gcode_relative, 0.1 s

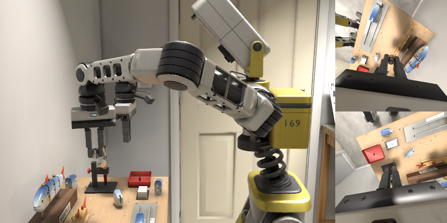R 442 23 1054, 0 0 -100, 0 100 0, 7. L 477 248 1076, 0 0 -100, 94 35 0, 17. Base. Camera 189 1106 1360, 11 -98 -19, -99 -11 -1

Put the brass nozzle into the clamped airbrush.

T1 G91 G1 X20.6 Y-6.9 Z1.8 A0.0 B0.0 C0.0 S0.0
T2 G91 G1 X0.0 Y0.0 Z0.0 A0.0 B0.0 C0.0 S0.0
